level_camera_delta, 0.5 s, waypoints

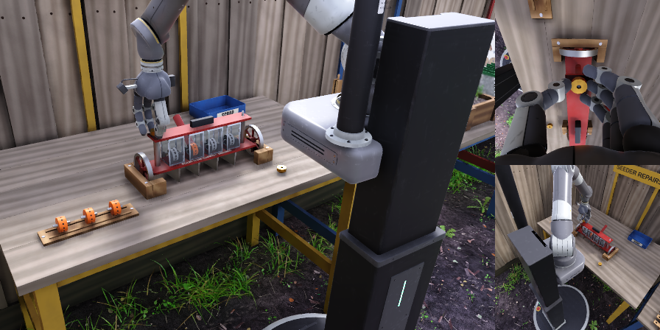R -246 538 1205, 0 100 0, -56 0 83, 25, tips 0 -23 175, 30 18 177, 0 26 179, -30 16 177. Base. Camera 719, 2 47 88, 100 -4 0

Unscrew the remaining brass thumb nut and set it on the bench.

R501500502500375500485t500505498i500500500m500491498r500499500 B500500500
